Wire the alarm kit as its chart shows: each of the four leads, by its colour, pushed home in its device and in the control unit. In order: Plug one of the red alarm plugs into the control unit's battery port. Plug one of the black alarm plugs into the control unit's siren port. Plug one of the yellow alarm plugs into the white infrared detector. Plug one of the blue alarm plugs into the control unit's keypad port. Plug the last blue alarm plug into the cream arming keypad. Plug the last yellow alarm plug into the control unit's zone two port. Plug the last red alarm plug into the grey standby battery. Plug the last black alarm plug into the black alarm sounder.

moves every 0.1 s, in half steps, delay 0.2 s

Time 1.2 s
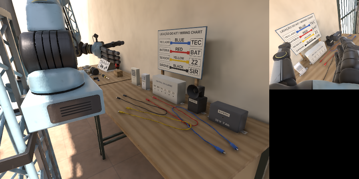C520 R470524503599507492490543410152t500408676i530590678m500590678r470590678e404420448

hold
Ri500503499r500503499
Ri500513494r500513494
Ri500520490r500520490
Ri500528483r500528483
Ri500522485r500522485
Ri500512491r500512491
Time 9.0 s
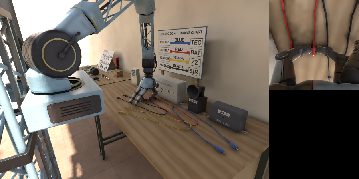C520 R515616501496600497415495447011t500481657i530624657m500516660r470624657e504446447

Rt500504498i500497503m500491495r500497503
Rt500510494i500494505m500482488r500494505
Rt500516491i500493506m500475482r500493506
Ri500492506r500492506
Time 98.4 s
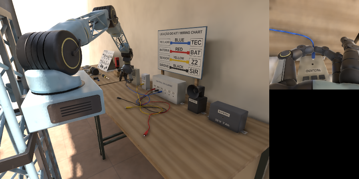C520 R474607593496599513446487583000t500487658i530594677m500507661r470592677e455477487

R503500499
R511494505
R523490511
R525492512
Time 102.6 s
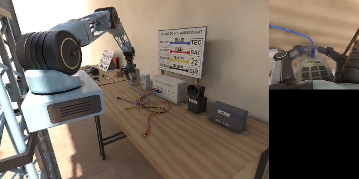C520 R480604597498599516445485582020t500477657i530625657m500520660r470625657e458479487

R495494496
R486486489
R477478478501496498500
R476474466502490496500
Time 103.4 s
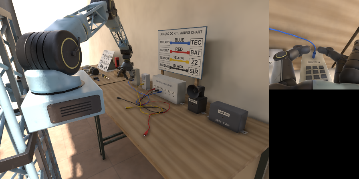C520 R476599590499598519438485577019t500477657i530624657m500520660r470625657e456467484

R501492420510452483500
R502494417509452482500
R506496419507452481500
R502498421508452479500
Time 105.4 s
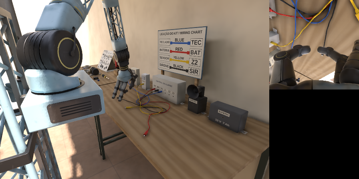C520 R480598509509596527442527423019t500477657i530624657m500520660r470625657e460423452

R510510423482452496500
R505512425482450496500e576500461
R507514426481450498500e581506461
R506516427480452499500e585512461
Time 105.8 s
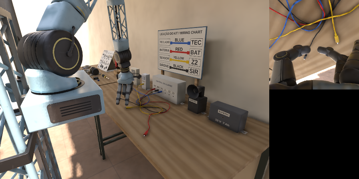C520 R482600493506598517474518405019t500477657i530624657m500520660r470625657e469421446

R505520434481458502500e587520466
R505526443483464503500e578528476
R504532460487474505500e563534493
R501536480491488505500
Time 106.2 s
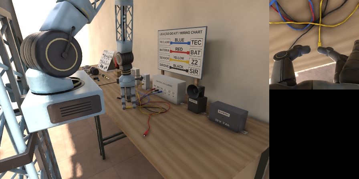C520 R483603479503600506507506400019t500477657i530624657m500520660r470625657e484423439

R500530496494496504500
R500516500
hold
hold
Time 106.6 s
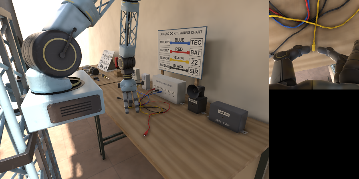C520 R483610475500600500516500401019t500477657i530624657m500520660r470625657e493430440

hold
hold
hold
R497498501
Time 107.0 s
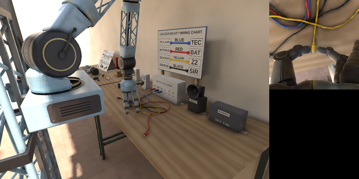C520 R483610475500600500516500401019t500477657i530624657m500520660r470625657e494430440

hold
hold
hold
R506508501498500499500
R513514502496498500500
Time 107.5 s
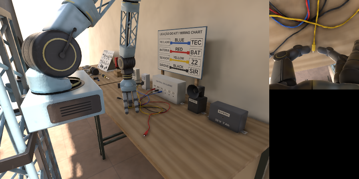C520 R483610475500600500516500401019t500477657i530624657m500520660r470625657e494430440

R513522502494498499500
R511524501496498500500
R504522502
R502520501t500502500m500499500
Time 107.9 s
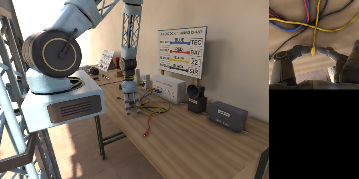C520 R485613475500600497517497401019t500477657i530624657m500520660r470625657e497433441

R502512501t500505500m500496500
R500506500
R501506498m500495500
Rt500503501m500495500
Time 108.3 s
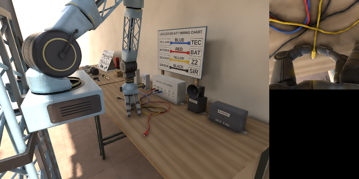C520 R485616476500600497518497402015t500480657i530624657m500518660r470625657e497436444

R501506498
Rt500502501m500496500
R500508496t500503501m500496500
Rm500496500
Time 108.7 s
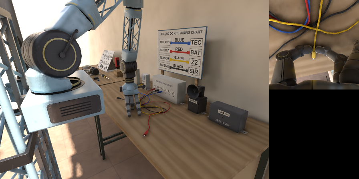C520 R485616476500600497518497402007t500483657i530624657m500513659r470625657e497436444

Rt500499502m500501501
R501506498498500499500t500503499i500497502m500493496r500498502
Rt500508495i500493506m500484490r500494505
Rt500513493i500493506m500478485r500491508
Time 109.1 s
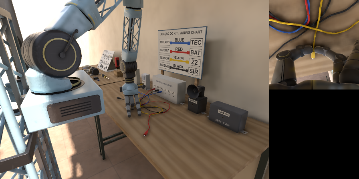C520 R485616476500600497518497402003t500484656i530624657m500511659r470625657e497436444

Rt500513493i500492506m500479486r500492507
R500502496t500511495i500492506m500482489r500492506
R498486499t500509497i500492506m500486493r500493505
R502470501502504501500t500507498i500492505m500489495r500496503
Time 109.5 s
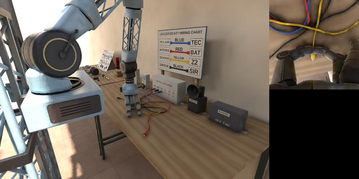C520 R485616476501600496518496402000t500486655i530616663m500507657r470617663e497437445

R510454503506516496500t500505498i500492505m500492496r500501499
R516448503512528494500t500504499i500496502m500494498r500506496
R522452506514540494500t500503499i500501499m500496498r500507495
R527462504516548494500i500505497m500496498r500508494
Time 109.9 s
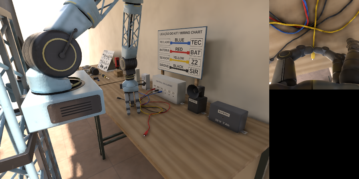C520 R487610476502600499511498401000t500486657i530607670m500507659r470609670e496432441

R528472502516546494500t500503499i500506497m500495497
R521478501515540496500m500494497
R521478503515538496500t500504498m500493496
R527478504517544497500t500505498i500500499
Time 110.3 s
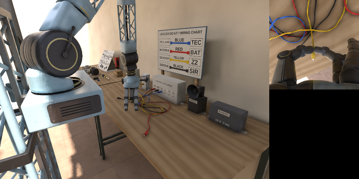C520 R492603477507599509480510403000t500486657i530612667m500508660r470615665e483423439

R529478505519550498500i500501499m500492495
R531478506518552500500t500506497i500500499m500491495
R532480507517552502500i500499501m500490494
R533486505515552505500
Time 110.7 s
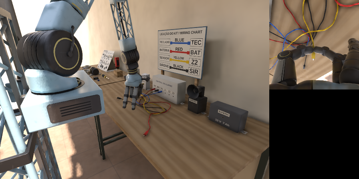C520 R497598478512598518450521416000t500487657i530613666m500508660r470615665e467419444

R531490506514552507500t500507496i500497502m500488493r500501499
R533492505514552507500
R533494505514552509500t500508496i500497502m500487492
R531496506511552510500i500498501m500486491r500501499
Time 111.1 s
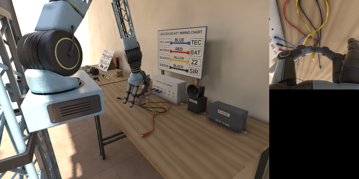C520 R504595480516596523422526444000t500487657i530611668m500508660r470614666e465418443

R532500507510552511500
R532502507511552514500t500509495i500497502m500484491r500502499
R532504507510552516500
R535506506508550520500t500510494i500497502m500483489r500502498
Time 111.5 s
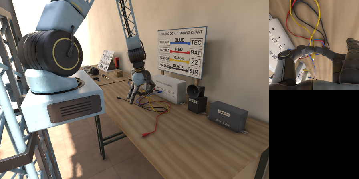C520 R510595481518595525405523479000t500487658i530608669m500508660r470611668e470418441

R532506507510548520500t500512493i500497502m500482488
R531508504509546522500m500481487r500498502
R529510505507542521500i500497501r500494504
R527512504507540523500
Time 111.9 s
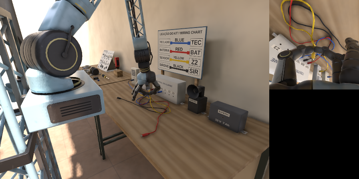C520 R517596482514596526402510515000t500487658i530605671m500507661r470613666e484420435

R526512506507538523500t500513492i500497501m500479486r500496502
R527514504506538525500t500514492i500498501m500479485r500497502
R529516505504542529500t500514491i500498502m500478484r500496502e590540437
R532520507504544533500t500515491i500497502m500477484r500495503e590546437
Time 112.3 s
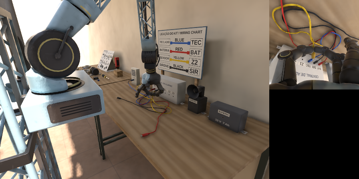C520 R522598484506596527410494543000t500487658i530602673m500507661r470607670e500424425

R534520508504544533500e587552440
R536520508502542532500t500515490i500497501m500476482r500496502
R540520510500540529500t500516489i500497501m500475481r500496502
R540520515499530524500
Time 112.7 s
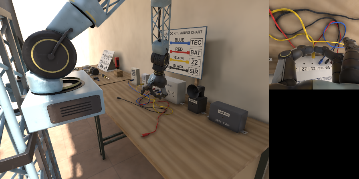C520 R529602485494596528431476568000t500487658i530599675m500508661r470602673e517432414

R536516517500516513500i500498501m500474481r500496502
R529510514t500515490i500498501m500476482
R514504507t500512493i500496502m500480487r500496502
Rt500509495i500495502m500485491r500495502
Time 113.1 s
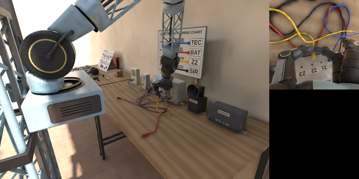C520 R536606488486595529449468580000t500488658i530596676m500508661r470598675e527442408

Rt500508496i500497501m500486492r500497501
Rt500508495i500500499
R504498502i500502499
R513492506
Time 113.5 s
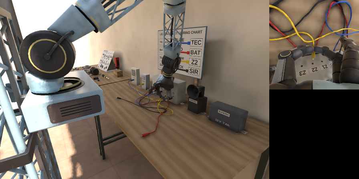C520 R538606488486595530448468579000t500487659i530591677m500508661r470594677e528443408

R520490510
R520496510
R514504509
R510506507
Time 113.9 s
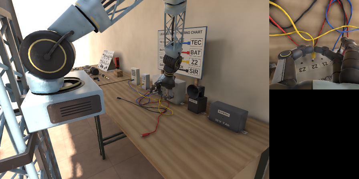C520 R540605490486595530448468579000t500487659i530594676m500508661r470594677e529443408

R510504507
R509500504
R505496503501500498500
R505490503502498496500t500510494i500501500m500484490r500501499
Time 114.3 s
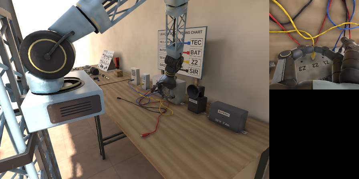C520 R542606491486595530448468579000t500487659i530594676m500508661r470594677e530445409

R507486503504496497500t500511493m500481488
R509486504504496497500t500513492m500479486
R512488503t500515490m500477483
R514490507t500517489m500475481
